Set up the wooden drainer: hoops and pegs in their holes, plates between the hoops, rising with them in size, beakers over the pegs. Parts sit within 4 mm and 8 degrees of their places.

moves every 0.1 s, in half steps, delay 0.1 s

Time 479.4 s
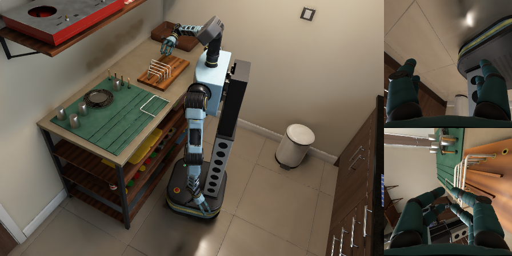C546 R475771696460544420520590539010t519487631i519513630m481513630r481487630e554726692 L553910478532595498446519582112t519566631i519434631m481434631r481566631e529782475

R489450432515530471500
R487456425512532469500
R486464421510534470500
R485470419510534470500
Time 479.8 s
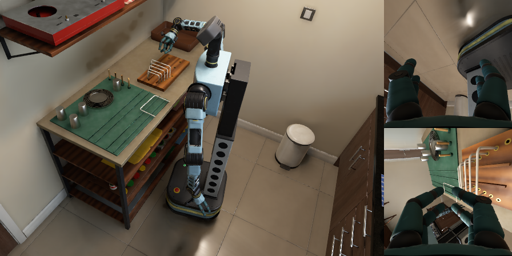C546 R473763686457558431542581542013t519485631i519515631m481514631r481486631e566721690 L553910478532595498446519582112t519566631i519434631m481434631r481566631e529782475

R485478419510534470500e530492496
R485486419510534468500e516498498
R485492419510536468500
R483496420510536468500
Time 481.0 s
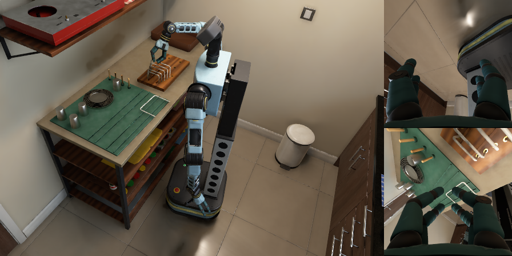C546 R464760648468590469593536510013t519485631i519515631m481514631r481486631e550723692 L553910478532595498446519582112t519566631i519434631m481434631r481566631e529782475

R483498420510536468500
R483498420510536468500
R484504421512534468500
R482514422512534469500
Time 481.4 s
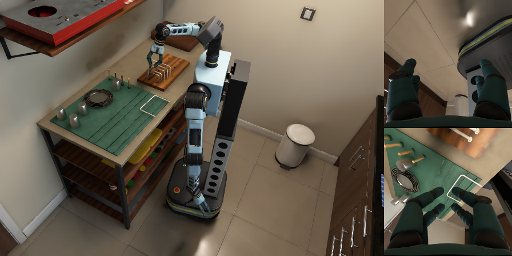C546 R461760633482596481598516490013t519485631i519515631m481514631r481486631e530723689 L553910478532595498446519582112t519566631i519434631m481434631r481566631e529782475

R485542425510532470500
R486572429509530473500
R487596433509530474500
R488610435509528474500
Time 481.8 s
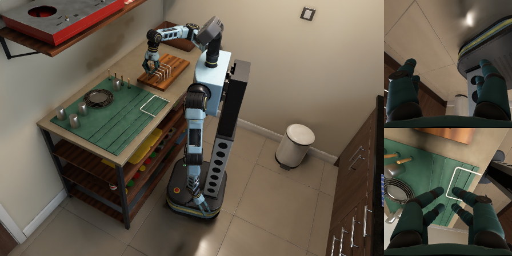C546 R458768623495599487597502475013t519485631i519515631m481514631r481486631e514726681 L553910478532595498446519582112t519566631i519434631m481434631r481566631e529782475

R488616437509528474500
R489618439508528477500
R491612448507524481500
R495602462504518486500
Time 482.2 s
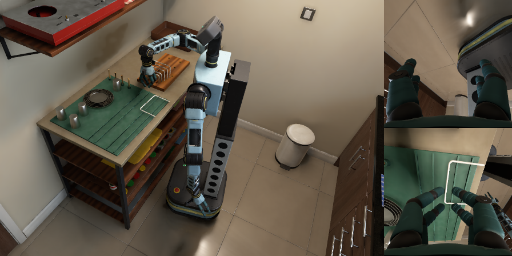C546 R456787613508599492591489460013t519485631i519515631m481514631r481485631e503733671 L553910478532595498446519582112t519566631i519434631m481434631r481566631e529782475

R498578478
R501552489501504498500
R501528498
hold
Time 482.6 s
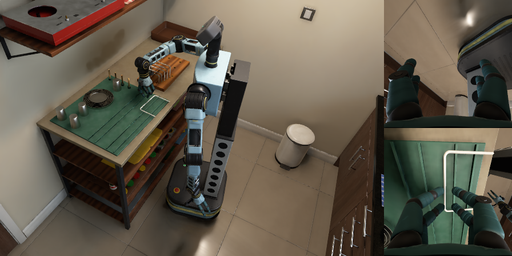C546 R455800608513599494588486454013t519485631i519515631m481514631r481485631e501738667 L553910478532595498446519582112t519566631i519434631m481434631r481566631e529782475

hold
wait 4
R502500501
R503500503
hold
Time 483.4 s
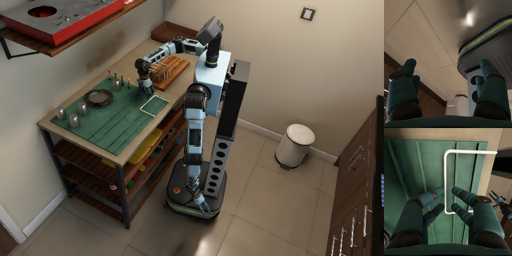C546 R455801609513599494588486454013t519485631i519515631m481514631r481485631e501738667 L553910478532595499446519582112t519566631i519434631m481434631r481566631e529782475

hold
hold
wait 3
R502524499500502500500
R503546497500504500500e501512496
